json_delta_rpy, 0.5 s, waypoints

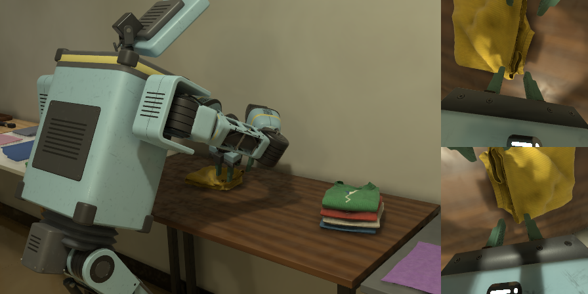R 564 -54 845, -6 29 -95, 0 96 29, 40. L 443 -64 842, 22 29 -93, 3 -96 -29, 40. Base. Camera -863 -1225 1408, 72 65 -26, 66 -75 -5

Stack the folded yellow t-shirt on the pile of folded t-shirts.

{"right": {"position": {"x": -3.5, "y": 0.7, "z": 21.2}, "rotation": {"roll": -7.1, "pitch": 1.4, "yaw": 0.3}}, "left": {"position": {"x": 3.2, "y": -1.7, "z": 22.0}, "rotation": {"roll": -7.2, "pitch": -0.2, "yaw": -0.8}}, "base": {"forward": 0.0, "left": -0.1, "turn_left": 0.0}}
